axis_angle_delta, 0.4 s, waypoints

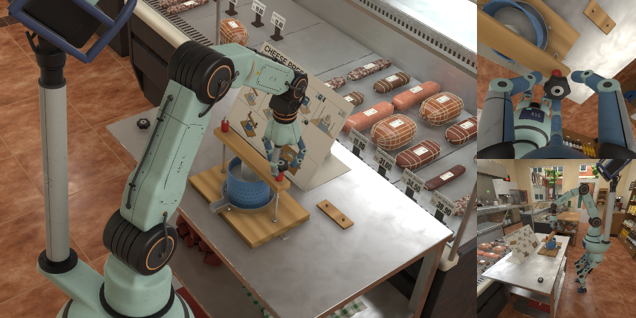R 461 -17 236, -1 -2 -100, -20 -98 2, 54, tips 0 -34 146, 30 18 147, -31 17 146. Base. Camera -681 -740 1388, 61 46 -65, 63 -78 4

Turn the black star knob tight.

position: 0.0 0.0 0.0; rotation: 0.00 0.03 1.00 51.9; gripper: 5.4; thumb: 0.0 -0.1 0.0; index: 0.0 0.0 0.0; middle: 0.1 0.0 0.0
base: 0.0 -0.1 0.0
